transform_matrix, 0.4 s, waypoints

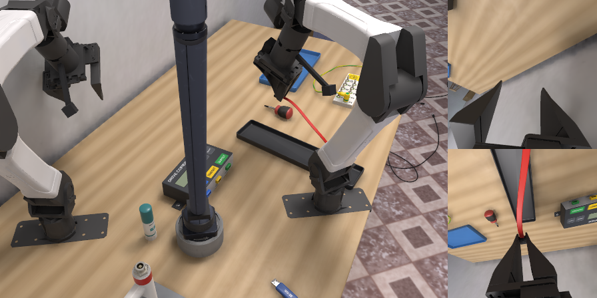R 270 -229 165, 29 22 -93, -72 69 -6, 13. L 299 241 178, 47 -15 -87, 5 99 -14, 75. Camera -507 12 708, 74 -9 -67, -13 -99 0
right matrix: -0.630 -0.721 0.288 0.270 -0.690 0.690 0.218 -0.229 -0.355 -0.061 -0.933 0.165; gripper: 0.013
left matrix: -0.880 0.050 0.473 0.299 -0.024 0.989 -0.148 0.241 -0.475 -0.141 -0.869 0.178; gripper: 0.075

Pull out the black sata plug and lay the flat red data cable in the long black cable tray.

right matrix: -0.703 -0.707 0.080 0.313 -0.690 0.705 0.165 -0.193 -0.174 0.061 -0.983 0.074; gripper: 0.003
left matrix: -0.880 0.049 0.473 0.299 -0.024 0.989 -0.148 0.241 -0.475 -0.141 -0.869 0.178
